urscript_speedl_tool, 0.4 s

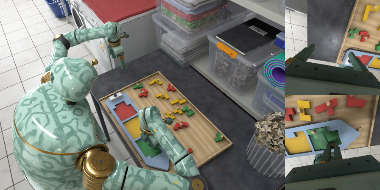R -19 916 527, 1 100 0, 57 0 -82, 11. L -200 844 1035, 0 100 0, 51 0 -86, 110. Base. Camera 1014, -5 74 67, 100 7 0

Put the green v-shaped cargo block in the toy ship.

speedl(in_tool([-0.071, -0.044, 0.024, 0.00, -0.01, 0.41]), a=5) # right
rq_move(254) # right
speedl(in_tool([0.000, 0.000, 0.000, 0.00, 0.00, 0.00]), a=5) # left
rq_move(0) # left
set_base([0.000, 0.000, 0.000])
